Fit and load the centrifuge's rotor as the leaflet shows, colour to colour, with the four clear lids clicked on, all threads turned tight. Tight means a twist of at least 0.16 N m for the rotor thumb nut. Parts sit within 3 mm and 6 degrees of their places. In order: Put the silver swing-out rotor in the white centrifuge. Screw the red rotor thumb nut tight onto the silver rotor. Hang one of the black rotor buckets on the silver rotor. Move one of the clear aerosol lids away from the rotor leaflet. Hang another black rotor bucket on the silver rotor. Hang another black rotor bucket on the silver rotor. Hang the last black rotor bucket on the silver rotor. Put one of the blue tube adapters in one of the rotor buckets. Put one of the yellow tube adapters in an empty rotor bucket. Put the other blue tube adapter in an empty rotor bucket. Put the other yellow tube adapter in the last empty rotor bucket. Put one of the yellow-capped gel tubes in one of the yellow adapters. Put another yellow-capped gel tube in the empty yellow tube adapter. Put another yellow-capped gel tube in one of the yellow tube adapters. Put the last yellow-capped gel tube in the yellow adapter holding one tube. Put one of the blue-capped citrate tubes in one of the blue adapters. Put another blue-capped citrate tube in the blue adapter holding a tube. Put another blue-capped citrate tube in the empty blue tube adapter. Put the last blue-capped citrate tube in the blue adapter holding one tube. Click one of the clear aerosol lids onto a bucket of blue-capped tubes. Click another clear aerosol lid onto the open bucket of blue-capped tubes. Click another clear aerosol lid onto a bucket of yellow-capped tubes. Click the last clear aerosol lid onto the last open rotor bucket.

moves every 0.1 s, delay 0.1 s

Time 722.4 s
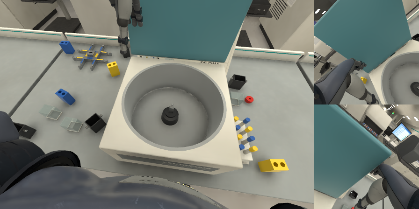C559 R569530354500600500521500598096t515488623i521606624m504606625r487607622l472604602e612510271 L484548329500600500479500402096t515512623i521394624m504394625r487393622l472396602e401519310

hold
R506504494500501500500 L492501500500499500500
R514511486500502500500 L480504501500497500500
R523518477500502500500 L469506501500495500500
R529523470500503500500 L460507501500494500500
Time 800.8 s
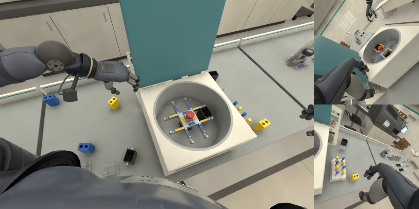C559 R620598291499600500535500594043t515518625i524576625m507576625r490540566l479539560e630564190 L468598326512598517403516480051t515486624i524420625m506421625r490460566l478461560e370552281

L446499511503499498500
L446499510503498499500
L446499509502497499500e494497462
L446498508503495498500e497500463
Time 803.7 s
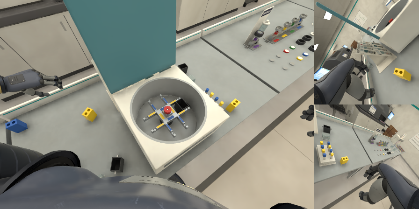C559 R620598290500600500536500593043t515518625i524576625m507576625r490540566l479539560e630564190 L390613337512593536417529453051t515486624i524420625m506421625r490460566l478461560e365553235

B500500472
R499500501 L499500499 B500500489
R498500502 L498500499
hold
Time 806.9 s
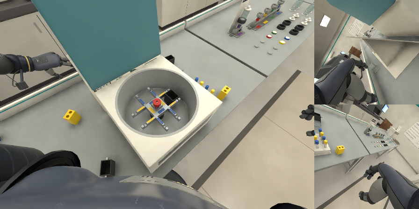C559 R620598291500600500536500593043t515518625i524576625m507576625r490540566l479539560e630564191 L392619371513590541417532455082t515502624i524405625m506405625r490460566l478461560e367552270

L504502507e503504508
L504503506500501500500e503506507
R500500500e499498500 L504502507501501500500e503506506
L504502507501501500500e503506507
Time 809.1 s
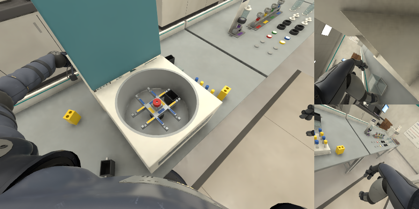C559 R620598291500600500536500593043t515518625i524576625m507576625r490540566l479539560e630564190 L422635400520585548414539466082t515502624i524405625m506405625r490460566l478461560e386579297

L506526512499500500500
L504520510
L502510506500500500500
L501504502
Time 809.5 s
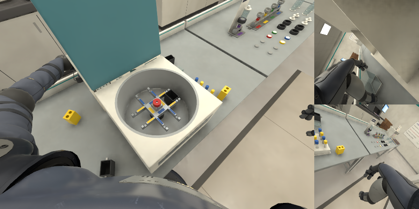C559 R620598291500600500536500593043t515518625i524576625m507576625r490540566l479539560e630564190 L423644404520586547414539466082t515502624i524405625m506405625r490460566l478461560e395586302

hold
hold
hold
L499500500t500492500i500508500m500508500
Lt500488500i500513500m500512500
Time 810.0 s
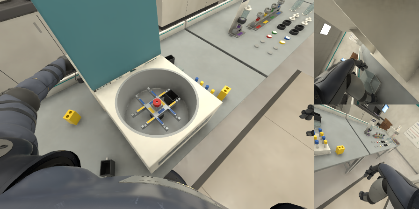C559 R620598291500600500536500593043t515518625i524576625m507576625r490540566l479539560e630564190 L424645405520586547414539466081t515501624i524405625m506405625r490460566l478461560e396587303

L499500499t500488500i500512500m500512500
Lt500489500i500512500m500512500
Lt501500500i500501500
Lt501493500i499503500m500500499r500500499l500500499
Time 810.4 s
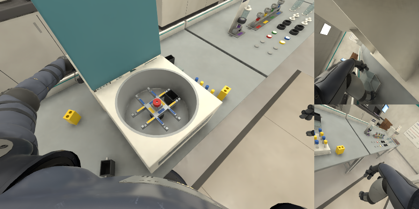C559 R620598291500600500536500593043t515518625i524576625m507576625r490540566l479539560e630564191 L424645405520586547414539466061t514493624i524416625m506419626r490460566l478461560e396587303

Lt501485500i499505500m500501499r500500497l501500497
Lt501480499i499508500m500504499
Li499509500m500506499r500500497l501499497
Lt502482498i499511499m500508498r500500497l501500497
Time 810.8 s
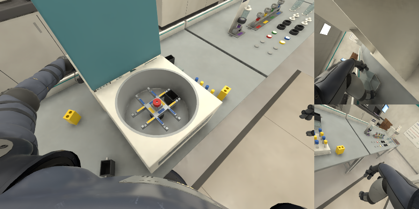C559 R620598291500600500536500593043t515518625i524576625m507576625r490540566l479539560e630564191 L423645405520586547414539466059t514491625i524415625m506418625r490460563l479461557e396587303

L500500501501500500500i499512499r500500497l500500498
Lm500508499r500500497l500500498
Lr500500497l500500498
L500500499
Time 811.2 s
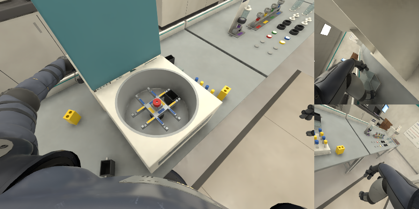C559 R620598291500600500536500593043t515518625i524576625m507576625r490540566l479539560e630564191 L423645405520585548414539466059t515491624i524416625m507420625r490460560l479460554e396587303

L498495498m499506499r500499498l500499498
L495488495
L489485488
L482484480m500506499r499499499l500499499
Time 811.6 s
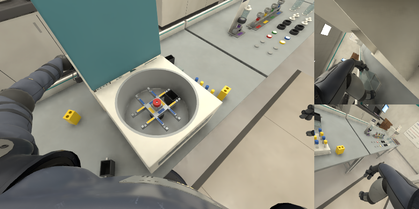C559 R620598291500600500536500593043t515518625i524576625m507576625r490540566l479539560e630564190 L422642403520585548414539466058t515491624i524416625m506420625r491459557l479459552e393585301

L476480475
L472476474
L471472475r500498499e475483473
L471470477
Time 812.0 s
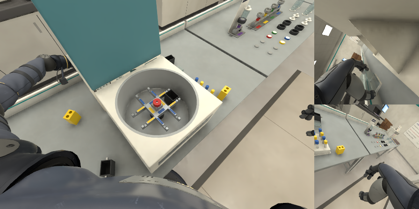C559 R620598291500600500536500593043t515518625i524576625m507576625r490540566l479539560e630564191 L411633393520585548414539466058t515491624i524416625m506420625r490458556l478459551e381579291

L475473481
L480477485
L485484489
L490489493
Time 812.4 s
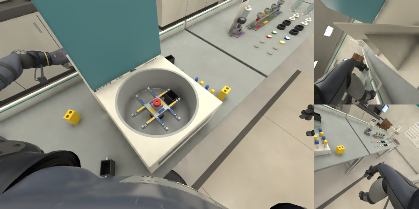C559 R620598291500600500536500593043t515518625i524576625m507576625r490540566l479539560e630564191 L401622385520585548414539466058t515491624i524416625m506420625r490457556l478458551e373571281

L495495496
hold
L500500500
hold
R500499500
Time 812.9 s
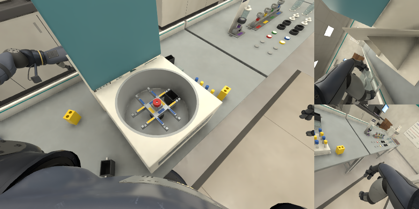C559 R620598291500600500536500593043t515518625i524576625m507576625r490540566l479539560e630564190 L399620384520585548414539466058t515491624i524416625m506420625r490457556l478458551e372568279

R500495500e500495500 L500495500e500494501
R500487500e500487500 L500487500e500486500
R500479500e500480500 L500479500e500479500
R500476499e500477500 L500476500e500477500
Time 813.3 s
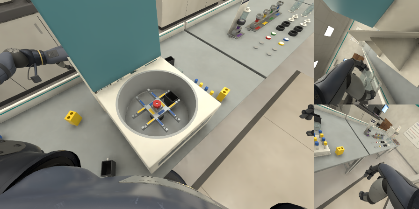C559 R620598291500600500536500593043t515518625i524576625m507576625r490540566l479539560e630565190 L399620384520585548414539466058t515491624i524416625m506420625r490457556l478458551e372569279

R500477499e500478500 L500476500e500477500
R500482500e500479500 L500481500e500480500
R500489500e500486500 L500489500e500487500
hold
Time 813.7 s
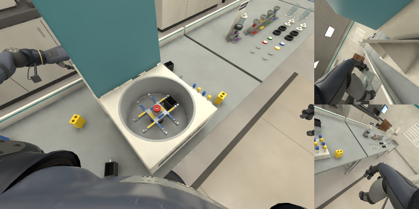C559 R620598291500600500536500593043t515518625i524576625m507576625r490540566l479539560e630564191 L399619384520585548414539466058t515491624i524416625m506420625r490457556l478458551e372568280

hold
L500499500
hold
hold
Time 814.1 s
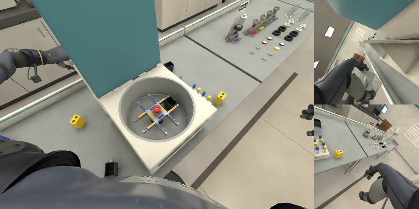C559 R620598291500600500536500593043t515518625i524576625m507576625r490540566l479539560e630563190 L399619384520585548414539466058t515491624i524416625m506420625r490457556l478458551e372568280

B500500502
B499500508
B498500518
B497500529
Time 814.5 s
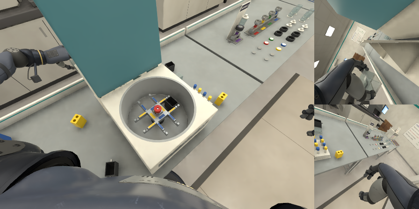C559 R620598291500600500536500593043t515518625i524576625m507576625r490540566l479539560e630563190 L399619384520585548414539466058t515491624i524416625m506420625r490457556l478458551e371568279

R499499500 L498500499 B496500538
R499499501 L498500499 B495500546
B494500554
B494500561
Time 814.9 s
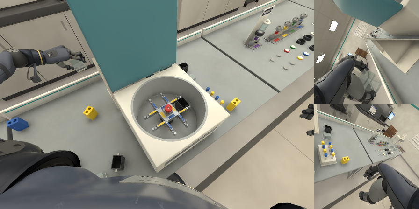C559 R620598291500600500536500593043t515518625i524576625m507576625r490540566l479539560e630563188 L398619384520585548414539466058t515491624i524416625m506420625r490457556l478458551e373568282

R500500500 L499499499 B493500566
L499500499 B492499571
R499500500 B492499575
B492499578
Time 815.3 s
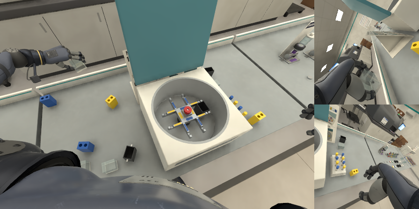C559 R620598291500600500536500593043t515518625i524576625m507576625r490540566l479539560e630563187 L398619383520585548414539466058t515491624i524416625m506420625r490457556l478458551e373567283

B491499580
B491499580
L500499499 B492499579
B492499577
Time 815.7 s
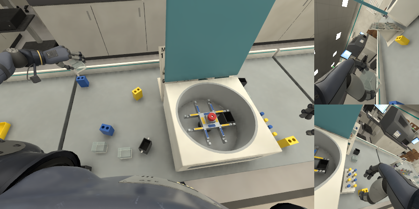C559 R620598291500600500536500593043t515518625i524576625m507576625r490540566l479539560e630563187 L398619383520585548414539466058t515491624i524416625m506420625r490457556l478458551e374567284

B492499575
B492499570
B493499564
B494499558
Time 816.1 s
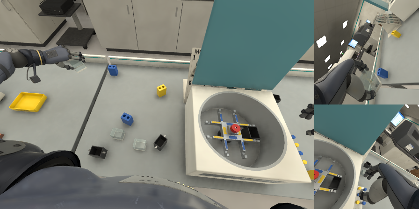C559 R620598291500600500536500593043t515518625i524576625m507576625r490540566l479539560e630563188 L398619383520585548414539466058t515491624i524416625m506420625r490457556l478458551e373567283

B495499551
R501500500 L501500501 B496500543
B496500535
R501500499 L502500500 B497500526
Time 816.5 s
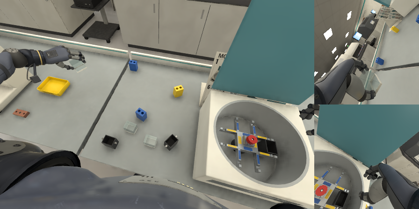C559 R620598291500600500536500593043t515518625i524576625m507576625r490540566l479539560e630563190 L398619384520585548414539466058t515491624i524416625m506420625r490457556l478458551e372567281

B498500517
R501500499 L502499501
B494500495
R501501500 B483500480
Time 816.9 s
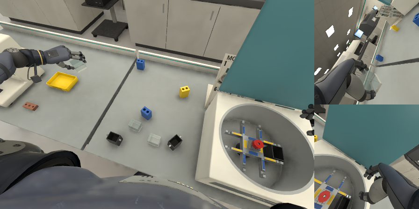C559 R620598291500600500536500593043t515518625i524576625m507576625r490540566l479539560e631563191 L399619384520585548414539466058t515491624i524416625m506420625r490457556l478458551e372568279

B470501464
R500498493 L500496495 B459502450
R501498493 L501496495 B449503441
L501498498 B442503435
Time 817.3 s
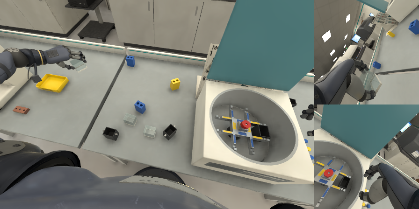C559 R620598291500600499536501593043t515518625i524576625m507576625r490540566l479539560e631563196 L399619384520585548414539466058t515491624i524416625m506420625r490457556l478458551e371568279

L500500500 B439504431
R499499499 B438504429
R499499499 B440504433
B446503440
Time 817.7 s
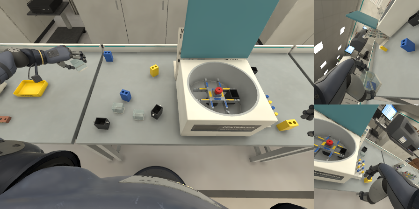C559 R620598290500600500536500593043t515518625i524576625m507576625r490540566l479539560e631563197 L399619384520585548414539466058t515491624i524416625m506420625r490457556l478458551e371568280

B454503448
L499502502 B464502460
R499501504 B476501474
R499501505 L498502502 B489501490
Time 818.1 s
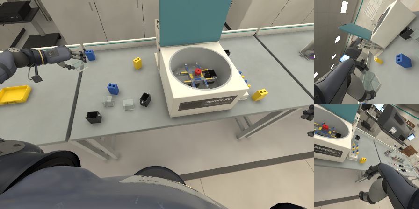C558 R620598291500600500536500593043t515518625i524576625m507576625r490540566l479539560e630563193 L399619384520585548414539466058t515491624i524416625m506420625r490457556l478458551e371568281

R499501505 L498502502
hold
hold
hold
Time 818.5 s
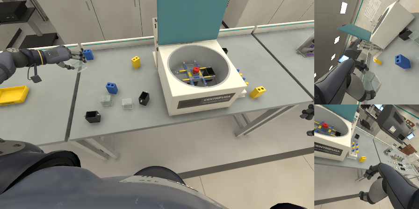C559 R620598291500600500536500593043t515518625i524576625m507576625r490540566l479539560e630563190 L399620384520585548414539466058t515491624i524416625m506420625r490457556l478458551e372568279

hold
hold
hold
L513498501500497500500 B500500500
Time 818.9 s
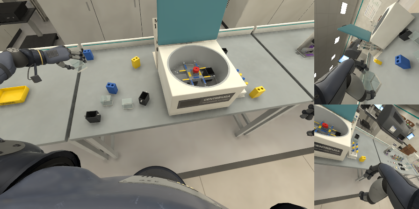C559 R620598291500600500536500593043t515518625i524576625m507576625r490540566l479539560e630563191 L399619384520585548414539466058t515491624i524416625m506420625r490457556l478458551e372568280

L528495501500493500500
L540493501499490500500
L547492501499489500500
L547494503500490500500
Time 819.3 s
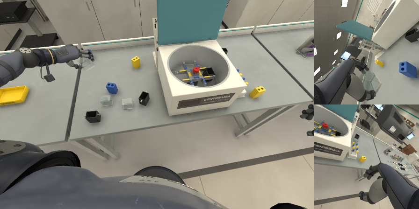C559 R620598291500600500536500593043t515518625i524576625m507576625r490540566l479539560e630563191 L412617385514586549419538456058t515491624i524416625m506420625r490457556l478458551e370565278

L543497505500491500500
L539499507500493499500e506496516
L533501506500495499500
L528503505500496500500
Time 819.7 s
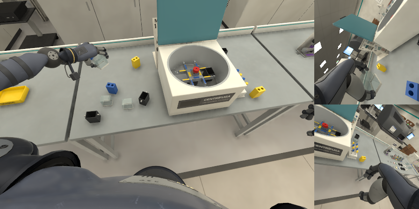C559 R620598291500600500536500593043t515518625i524576625m507576625r490540566l479539560e630563190 L430616387508586550425539447058t515491624i524416625m506420625r490457556l478458551e372563282

L528505505499497500500
L528508506499496500500e511519513
L527513506500494500500e513531509
L525515505500493500500e515538506
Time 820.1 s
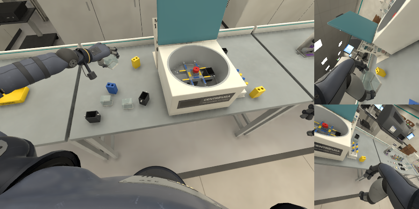C559 R620598291500600500536500593043t515518625i524576625m507576625r490540566l479539560e630563191 L442619389505586550428538442058t515491624i524416625m506420625r490457556l478458551e376566288

L527518506500492500500e521544506
L531527507500490500500
L530537506500490500500
L522545504500492500500
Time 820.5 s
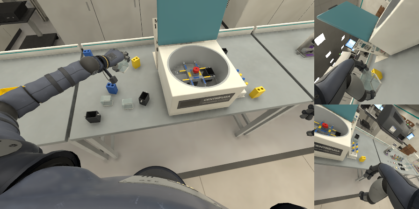C559 R620598291500600500536500593043t515518625i524576625m507576625r490540566l479539560e630563191 L455630392499587550436538433058t515491624i524416625m506420625r490457556l478458551e385586292

L512547503
L505544501501498500500
L501537500
L500529499
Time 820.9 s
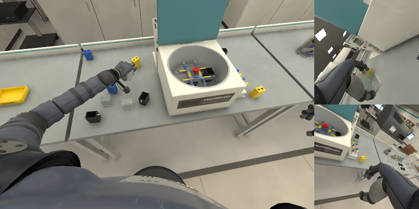C559 R620598291500600500536500593043t515518625i524576625m507576625r490540566l479539560e630563190 L459649393497587550440538429058t515491624i524416625m506420625r490457556l478458551e397601290

L500518500
hold
L500501500
hold
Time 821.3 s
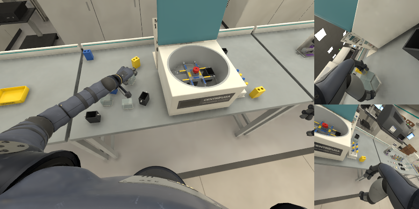C559 R620598291500600500536500593043t515518625i524576625m507576625r490540566l479539560e630563190 L459656393496586550440538430058t515491624i524416625m506420625r490457556l478458551e400606289

hold
L500501500
L500503500
L500505500500500501500
L500505499
